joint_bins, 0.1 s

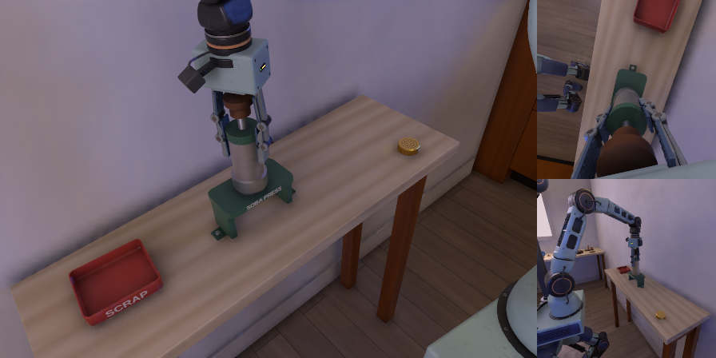R joints -22 21 5 88 -2 71 79, 484 219 165, 0 0 -100, 79 61 0, 53. Torso joints 228. Base. Camera -41 432 597, 67 -32 -67, -49 -87 -8

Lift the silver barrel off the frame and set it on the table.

130 127 131 127 127 130 113 80 128 128 128 128
